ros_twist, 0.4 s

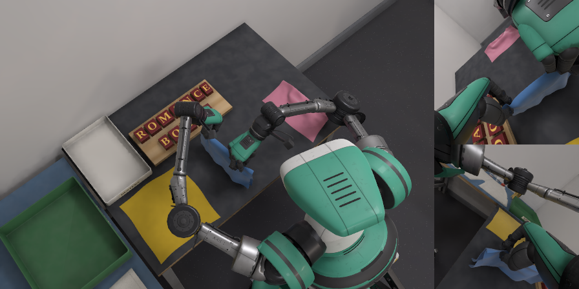R 432 81 116, -1 22 -97, 1 97 22, 0, tips 16 34 123, 23 47 125, 7 50 123, -10 43 56, -22 42 51. L 592 80 113, -1 22 -97, 1 97 22, 0, tips 15 -35 123, 24 -46 124, 6 -46 124, -10 -43 56, -22 -42 51. Base. Camera -13 478 1520, 36 -25 -90, -63 -77 -4

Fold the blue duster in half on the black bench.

right_twist: {linear: {x: 0.001, y: -0.045, z: -0.067}, angular: {x: 0.25, y: -0.02, z: 0.00}}
right_gripper: {position: 0.000}
right_thumb: {thumb_x: 0.000, thumb_y: 0.000, thumb_z: 0.000}
right_index: {index_x: 0.000, index_y: 0.000, index_z: 0.000}
right_middle: {middle_x: 0.000, middle_y: 0.000, middle_z: 0.000}
right_ring: {ring_x: 0.000, ring_y: 0.000, ring_z: 0.000}
right_little: {little_x: 0.000, little_y: 0.000, little_z: 0.000}
left_twist: {linear: {x: 0.001, y: -0.042, z: -0.061}, angular: {x: 0.26, y: -0.01, z: 0.00}}
left_gripper: {position: 0.000}
left_thumb: {thumb_x: 0.000, thumb_y: 0.000, thumb_z: 0.000}
left_index: {index_x: 0.000, index_y: 0.000, index_z: 0.000}
left_middle: {middle_x: 0.000, middle_y: 0.000, middle_z: 0.000}
left_ring: {ring_x: 0.000, ring_y: 0.000, ring_z: 0.000}
left_little: {little_x: 0.000, little_y: 0.000, little_z: 0.000}
cmd_vel: {linear: {x: 0.000, y: 0.000}, angular: {z: 0.000}}
